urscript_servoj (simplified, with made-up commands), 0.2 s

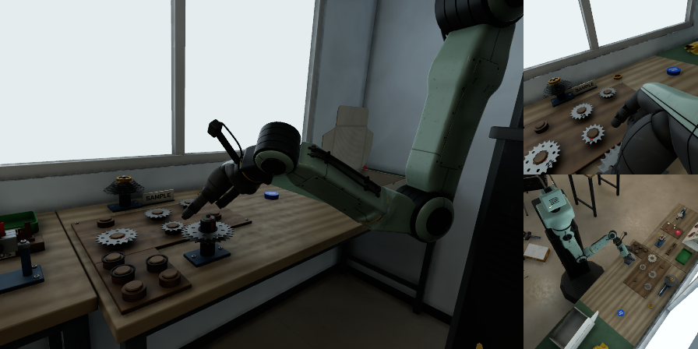R joints -86 1 117 -49 -91 114, 290 467 113, 29 63 -72, 90 -43 -1, 54, tips 19 7 149, 19 106 150, 8 52 90, -14 49 79. Torso joints 642. Base. Camera -327 555 331, 91 -35 -23, -34 -94 6
servoj([-1.4989, 0.0176, 2.0381, -0.8589, -1.5813, 1.9864])
rq_move(136)
set_thumb([0.019, 0.007, 0.149])
set_index([0.019, 0.106, 0.150])
set_middle([0.008, 0.052, 0.090])
set_ring([-0.014, 0.049, 0.079])
set_torso([0.642])
set_base([0.000, 0.000, 0.0000])

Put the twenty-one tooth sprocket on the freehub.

servoj([-1.4043, 0.0277, 2.0026, -0.7452, -1.4043, 1.8521])
rq_move(112)
set_thumb([0.019, -0.001, 0.149])
set_index([0.019, 0.113, 0.150])
set_base([0.000, 0.000, 0.0002])
